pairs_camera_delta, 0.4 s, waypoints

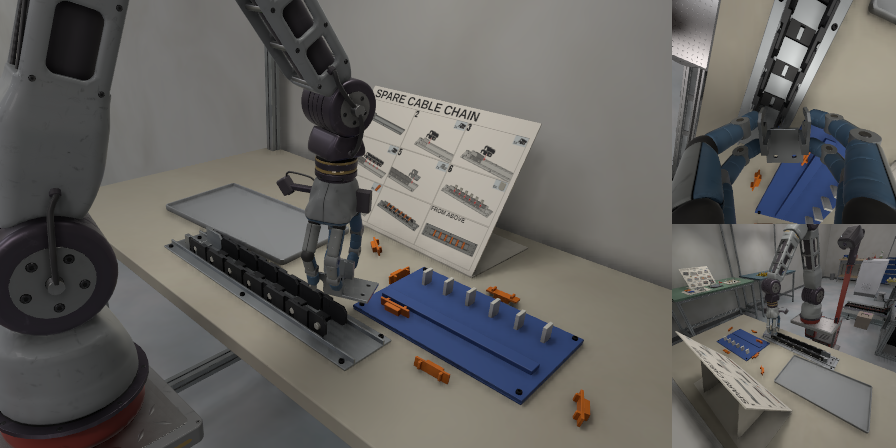R -5 68 829, -3 90 42, 35 -39 85, 50, tips 18 -32 146, 18 34 146, -18 33 146, -18 -33 146. Base. Camera 1341, 3 -91 -42

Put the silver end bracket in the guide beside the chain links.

position x=+3 y=+27 z=-30 rotation rx=-1.0 ry=+21.5 rz=+10.2 grip=-15 thumb thumb_x=+0 thumb_y=+18 thumb_z=-5 index index_x=+0 index_y=-27 index_z=-7 middle middle_x=+0 middle_y=-27 middle_z=-8 ring ring_x=+0 ring_y=+26 ring_z=-7 | base forward=+0 left=+0 turn_left=+0.0
